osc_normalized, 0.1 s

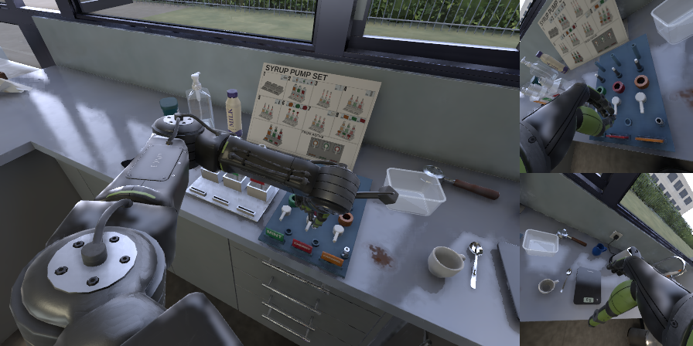R 585 -109 371, 0 0 -100, 100 0 0, 96, tips 15 -12 123, 21 106 124, 4 106 125, -13 107 122, -28 104 102. L 439 264 95, -3 -1 -100, -69 -73 3, 2, tips 15 -37 123, 24 -54 125, 6 -56 125, -9 -40 60, -21 -39 54. Base. Head 48 41. Camera 81 63 580, 50 56 -66, 74 -67 0

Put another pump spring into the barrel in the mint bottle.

[-0.001, 0.002, 0.001, 0.000, 0.000, 0.000, -1.00, 0.000, 0.000, 0.000, 0.000, 0.000, 0.000, 0.000, 0.000, 0.000, 0.000, 0.000, 0.000, 0.000, 0.000, 0.000, 0.003, 0.106, 0.093, -0.015, 0.020, -0.049, 1.00, 0.000, 0.000, 0.000, 0.000, 0.000, 0.000, 0.000, 0.000, 0.000, 0.000, 0.001, -0.011, 0.000, 0.000, 0.000, 0.000, 0.000, 0.000, 0.000, 0.000]
